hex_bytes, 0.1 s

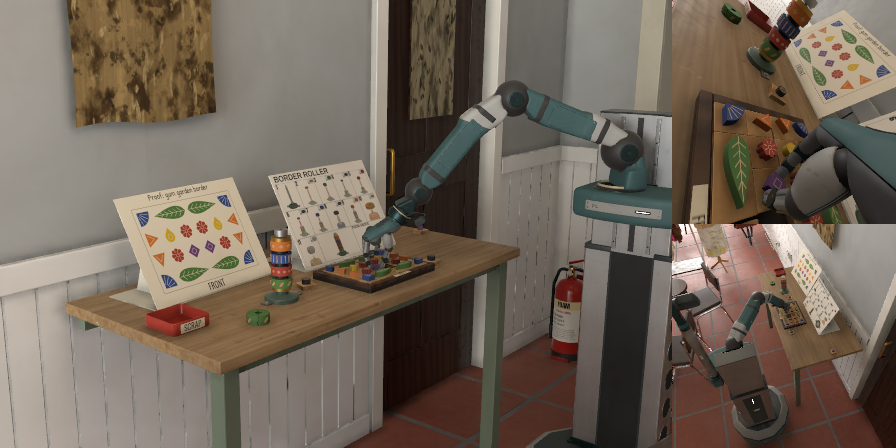R 113 634 2240, -2 100 4, -100 -2 -9, 6, tips 16 31 125, 16 61 125, 7 43 69. Base. Camera 674, 0 23 97, 100 0 0

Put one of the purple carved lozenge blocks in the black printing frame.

800800800800800800F6E8017D880180080D800800800800800800800
